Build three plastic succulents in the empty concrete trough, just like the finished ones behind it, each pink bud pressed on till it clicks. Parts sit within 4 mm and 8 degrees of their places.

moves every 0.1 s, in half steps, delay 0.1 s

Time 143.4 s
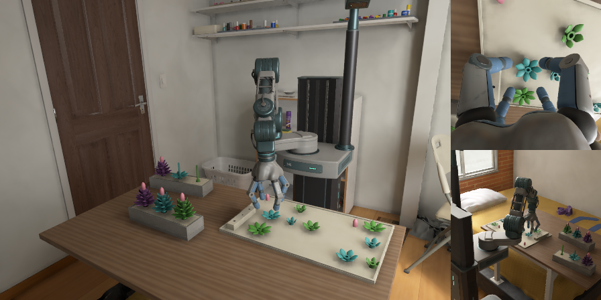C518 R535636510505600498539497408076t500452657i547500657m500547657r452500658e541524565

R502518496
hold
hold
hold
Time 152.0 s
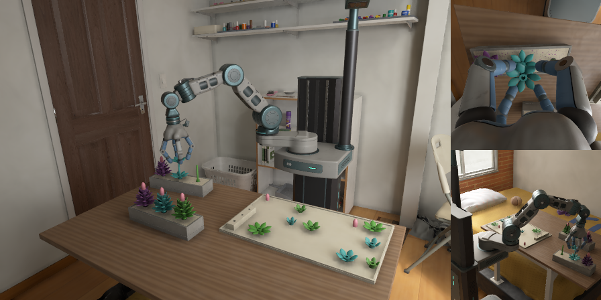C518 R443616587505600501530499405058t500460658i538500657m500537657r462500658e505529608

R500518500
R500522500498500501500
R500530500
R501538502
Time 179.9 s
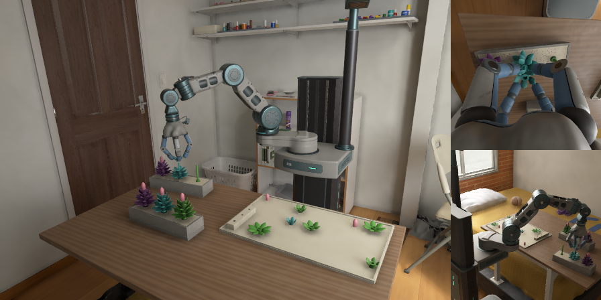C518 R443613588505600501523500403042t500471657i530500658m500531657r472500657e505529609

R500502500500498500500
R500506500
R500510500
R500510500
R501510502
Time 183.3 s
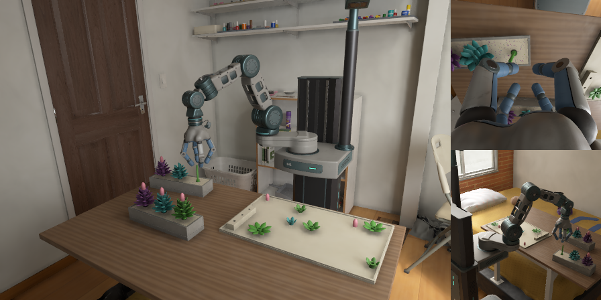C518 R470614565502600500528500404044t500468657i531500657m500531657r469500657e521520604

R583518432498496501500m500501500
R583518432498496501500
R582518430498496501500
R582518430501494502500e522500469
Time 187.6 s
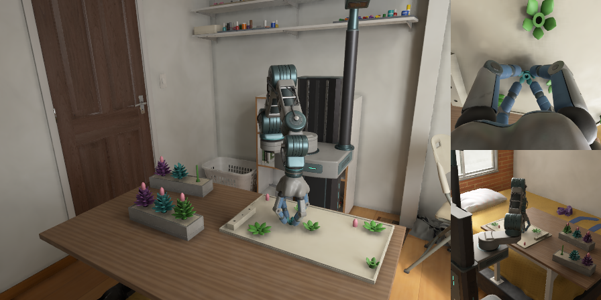C518 R552645497496600497541499409032t500474657i524500658m500526658r474500657e552530551

Rt500502499i497500498m500496498r501500499
Rm500496499
Rr503500499
hold
Ri498500500
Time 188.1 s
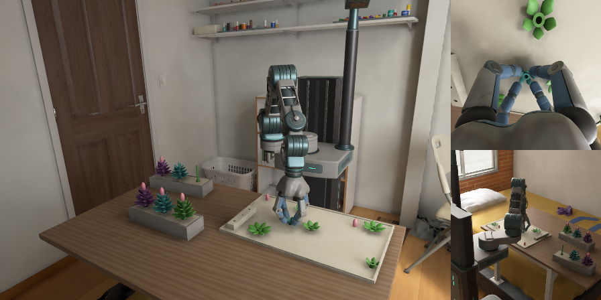C518 R552645497496600497541499409031t500475657i523500657m500525658r474500657e552530551

R500498500
R500484500
R497468502
R486450512
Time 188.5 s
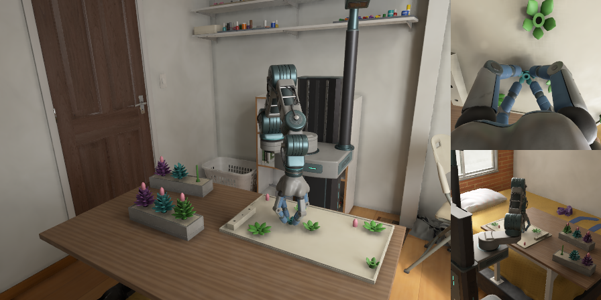C518 R552644497496600497541499409031t500475657i523500658m500525658r474500657e552529552

R470440524502502499500
R450444542502506499500
R431456557500508500500
R420468566500508500500
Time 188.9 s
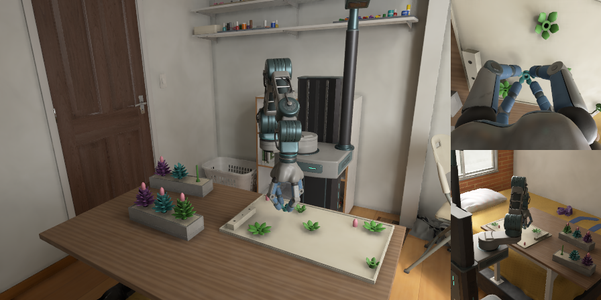C518 R546632502496600498539500408031t500475657i523500658m500525658r474500657e549524562

R418476567500508500500
R418482567502508499500
R418484570502508499500
R418484570501508502500
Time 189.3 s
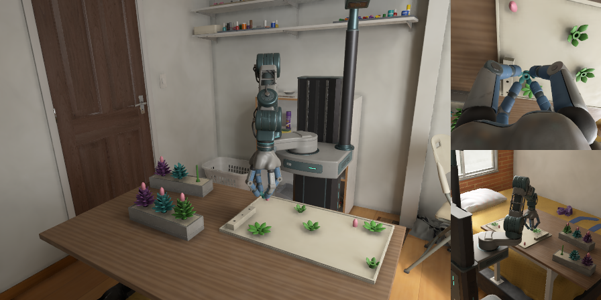C518 R528627517496600498533499406031t500475657i523500658m500525658r474500657e542519576

R417482568501508502500
R418484567500508500500
R417484568500510500500
R418484570500510500500
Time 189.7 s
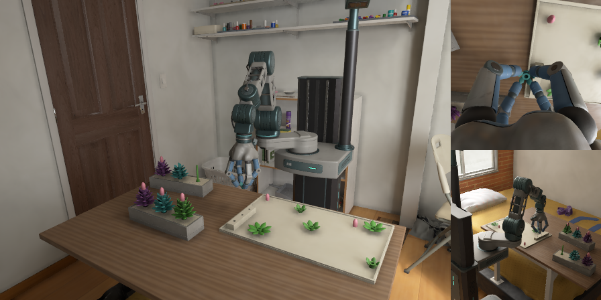C518 R510623532496600498528499404031t500475657i523500658m500525658r474500657e537517588

R418482567500508500500e477504545
R418484567501508502500
R418484570501508502500
R417484568500510500500
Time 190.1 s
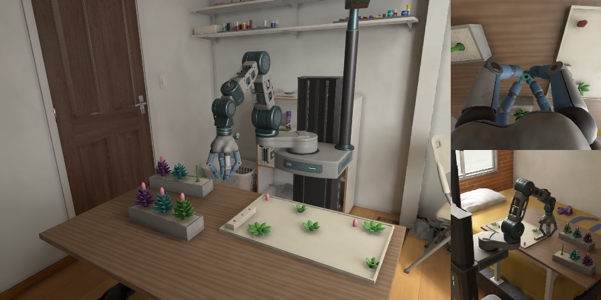C518 R492619546496600498521499402031t500475657i523500658m500525658r474500657e532518598

R417484568500510500500
R418484570500508500500
R418484567501508502500
R418484567501508502500
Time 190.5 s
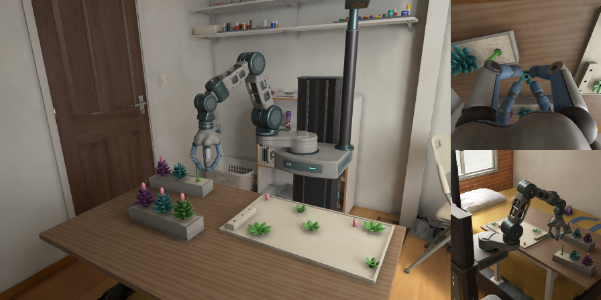C518 R474616561496600498515498401031t500475657i523500658m500525658r474500657e526518604

R417484568500508500500
R418484570500510500500
R420484566501510502500
R430490558501508502500
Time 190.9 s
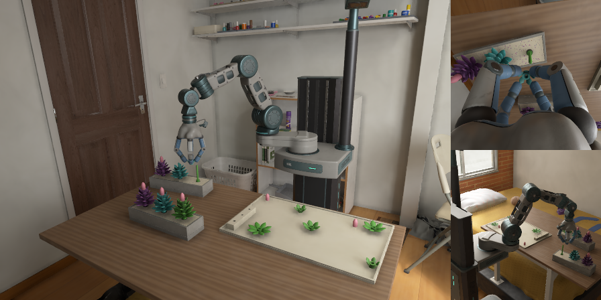C518 R456612576496600498509499400031t500475657i523500658m500525658r474500657e519521608

R442498547501506502500
R459508533
R476514518500502500500
R491512508
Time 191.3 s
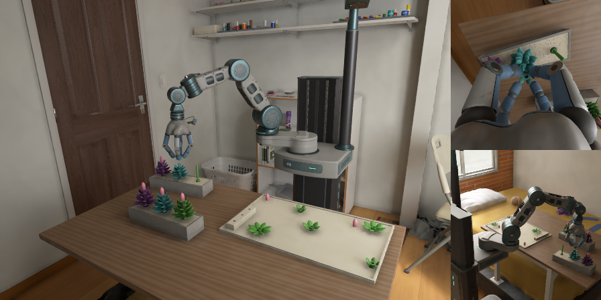C518 R443612587496600499504499400031t500475657i523500658m500525658r474500657e511525610

hold
R502500499501500502500
hold
hold
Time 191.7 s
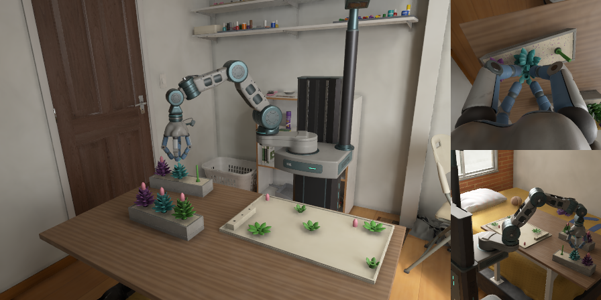C518 R442613588496600499504499400031t500475657i523500658m500525658r474500657e510526610

hold
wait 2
R500504500
R500506500500502500500
R502508499
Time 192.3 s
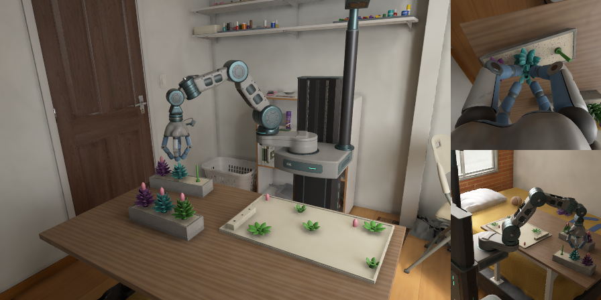C518 R442613587495600499504499400031t500475657i523500658m500525658r474500657e510526610

R502510499
R500510500
R500512500e495508507
R500514500e494508506
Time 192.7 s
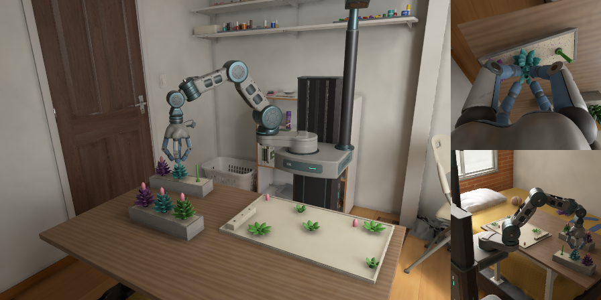C518 R442616587495600499503499400031t500475657i523500658m500525658r474500657e510526610

R501516502
R500516500
R500512500
R500508500
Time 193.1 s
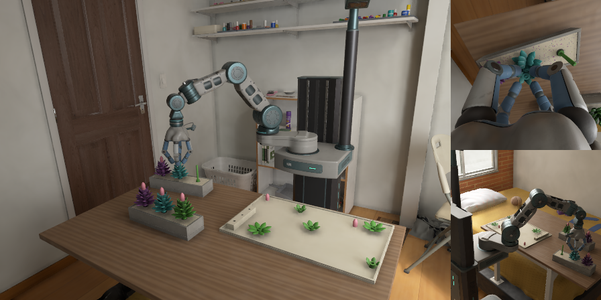C518 R442619587495600499503499400031t500475657i523500658m500525658r474500657e509527611

Rt500501500i499500500r501500500
Rm500499500
Rt500499500i501500500m500501500r499500500
Rt500497500i503500500m500503500r497500500
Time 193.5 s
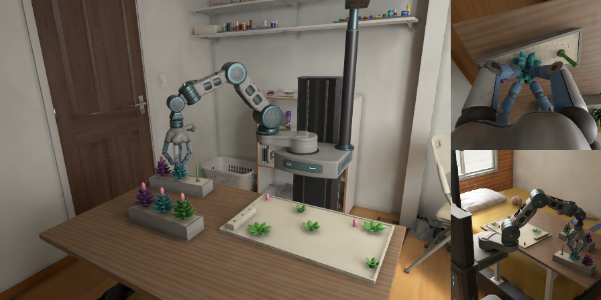C518 R442620587495600499503499400032t500474658i523500658m500525658r474500657e508528610

Rt500495500i505500500m500505500r495500500
hold
Ri506500500m500504500r498500500
hold
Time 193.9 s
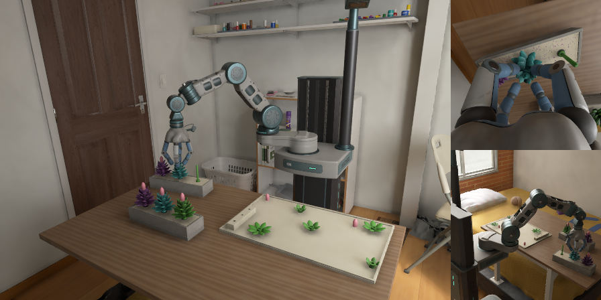C518 R442620587495600499503499400040t500470658i527500658m500529658r470500657e508528610

hold
hold
R500486500
R504470500t500505500i494500499m500494499r505500500
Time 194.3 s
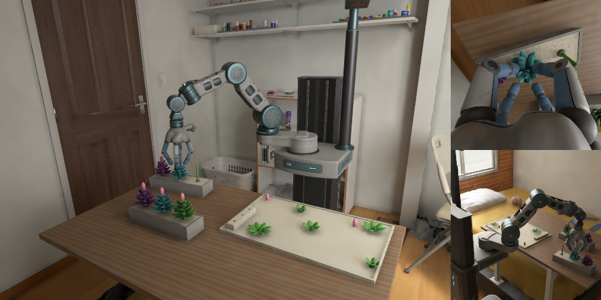C518 R442620587495600499503499400043t500469658i531500658m500531658r469500657e508528610

R522458490
R542460481500498500500t500505500i494500500m500494500
R567476469501496497500t500505500i495500500m500495500r505500500
R587494462501496497500t500502499i498500499m500498499r502500499
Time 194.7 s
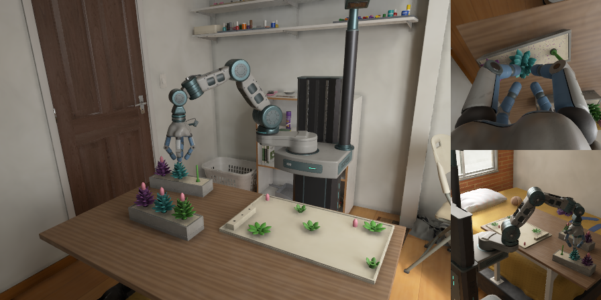C518 R447612585495600499503499400033t500474658i526500657m500526657r473500657e514524611

R595508457501496497500t500502499i498500499m500498499r503500499
R597518456501494497500t500502499i498500499m500498499
R597524456501494497500i498500500m500498500
R595524457501496497500t500501500
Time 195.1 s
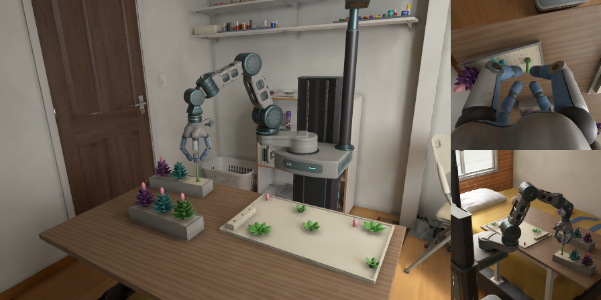C518 R466613577496600499507500400027t500477657i523500657m500524657r476500657e525518610

R595522457501496497500
R595522457499496498500
R595524457499494498500
R595524457501494497500m500499500
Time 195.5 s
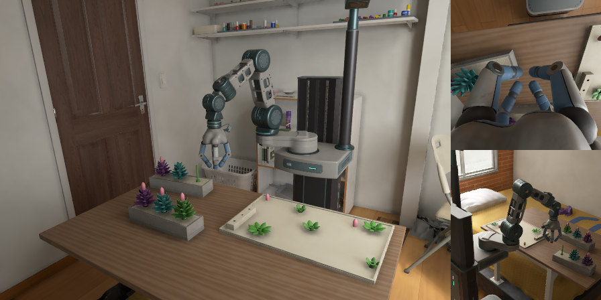C518 R487619568497600500510500400025t500478657i522500657m500522657r477500656e534515609

R595522457501496497500i499500500
R595522457501496497500
R595524457500494496500e512502484
R595524457e509502479
